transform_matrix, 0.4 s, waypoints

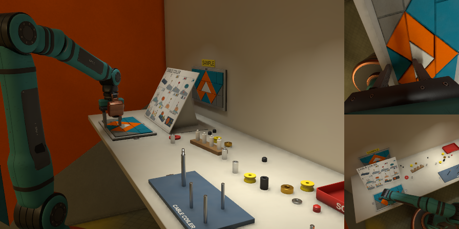R 497 232 29, 0 0 -100, 95 -33 0, 57. Camera -245 -1051 389, 64 74 -22, 75 -66 -3
matrix: 0.325 0.946 -0.004 0.497 0.946 -0.325 0.003 0.232 0.002 -0.004 -1.000 0.029; gripper: 0.057

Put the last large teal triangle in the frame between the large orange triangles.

matrix: 0.325 0.946 0.003 0.497 0.946 -0.325 -0.001 0.232 0.000 0.003 -1.000 0.083; gripper: 0.080
